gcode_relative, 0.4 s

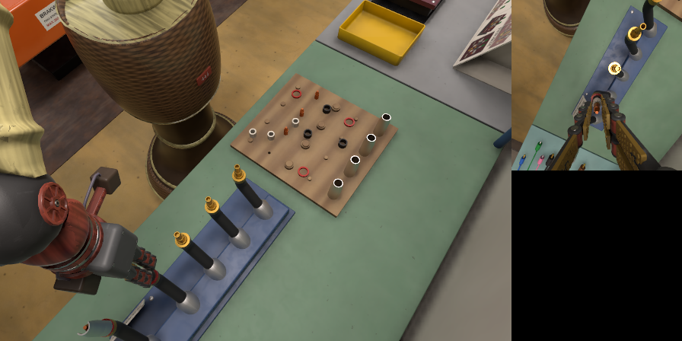R 500 -476 200, 0 0 -100, 88 48 0, 18. Camera 719 -423 711, -29 33 -90, 82 58 -5

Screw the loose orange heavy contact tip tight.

G91 G1 X0.2 Y-0.6 Z0.0 A0.2 B-0.1 C48.2 S17.7
